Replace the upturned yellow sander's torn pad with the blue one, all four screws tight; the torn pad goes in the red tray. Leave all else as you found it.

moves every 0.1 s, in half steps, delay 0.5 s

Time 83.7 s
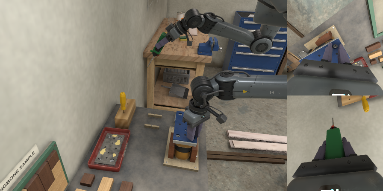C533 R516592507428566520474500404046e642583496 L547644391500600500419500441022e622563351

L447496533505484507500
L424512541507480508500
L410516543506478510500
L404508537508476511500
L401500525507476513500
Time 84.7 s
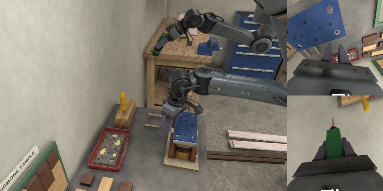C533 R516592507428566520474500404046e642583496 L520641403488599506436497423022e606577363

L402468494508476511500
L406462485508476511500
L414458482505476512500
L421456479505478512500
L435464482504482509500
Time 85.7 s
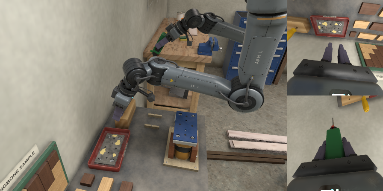C533 R516592507428566520474500404046e642583496 L470625400465593508476500403022e575586381

hold
B500500493
B500500479
B500500466
B500500464
B500500476
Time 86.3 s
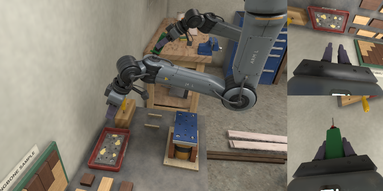C533 R516592507428566520474500404046e642583496 L467624399464593508479500402022e573586383

L498500499
hold
hold
hold
hold
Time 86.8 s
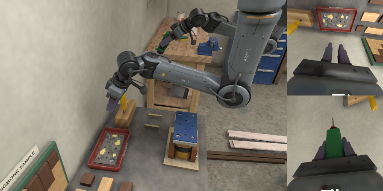C533 R524592516430566526466500406046e648583493 L466624412464593512470500405022e570586387

R500502500 L500504500
R500514500e500516500 L500516500e500516500
R500528500e498532499 L500528500e497532496
R500530500e498534499 L500530500e498534495
R500516500e500520500 L498518499e499520497
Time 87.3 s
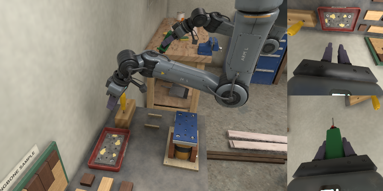C533 R525592517430566527464500407046e649583493 L466624414465593512469500405022e569586387

hold
hold
hold
hold
L492524494498498495500
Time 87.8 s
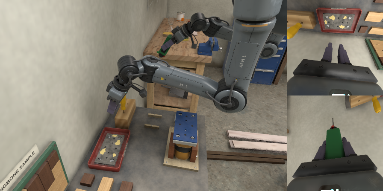C533 R525598517430566527464500407046e649588493 L466630414465593512469500405022e569592387

L483548484497494489500
L475570475496492482500
L468586467495492479500
L465594464493490478500
L467594464494490477500
L467594464494490477500
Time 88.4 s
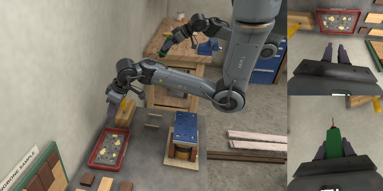C533 R525598517430566527464500407046e649588493 L465633413467594511470500405022e568592388

L466592466494490477500
L472582472494490481500
L478570477496492486500
L490556488497496492500
L497540496
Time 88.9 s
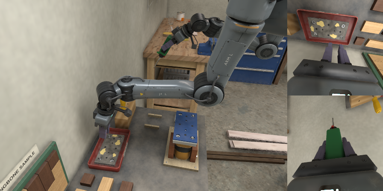C533 R525598517430566527464500407046e649588493 L456657404487599504479501402022e553591394

L502524501
hold
hold
hold
hold
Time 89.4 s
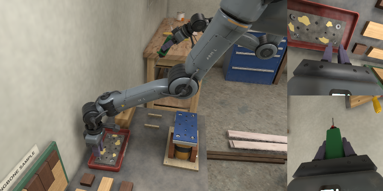C533 R525598517430566527464500407046e649588493 L450678398500600500485500401022e530583396

hold
hold
L500514500
L500526500
L498524499
L498516499502500501500
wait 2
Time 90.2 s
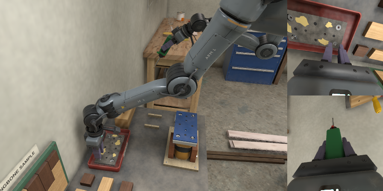C533 R525598517430566527464500407046e649588493 L450679398500600500485500401022e529583396

L499500502
L500500500501500498478
L500500500
hold
hold
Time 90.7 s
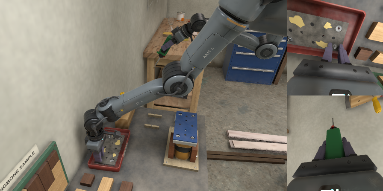C533 R525598517430566527464500407046e649588493 L450684398500600500485500401022e527582395

hold
hold
hold
hold
L500488500
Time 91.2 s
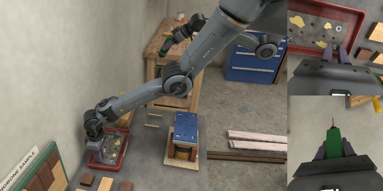C533 R525598517430566527464500407046e649588493 L450684398500600501485501401018e526581395

L500474500
L503460504
L509452509
L532456530
L555464549498500499500
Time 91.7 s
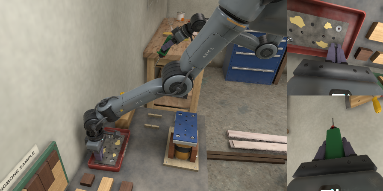C533 R525598517430566527464500407046e649588493 L450683398500600501485501401008e527582395

L571468562e572522513
L573468563
L577464556
L584462542
L589460524500500500500
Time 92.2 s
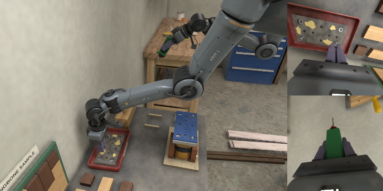C533 R525598517430566527464500407046e649588493 L456671404500600500485500401008e540587397

L592456505
L592456485
L587458471
L587458464
L585458459
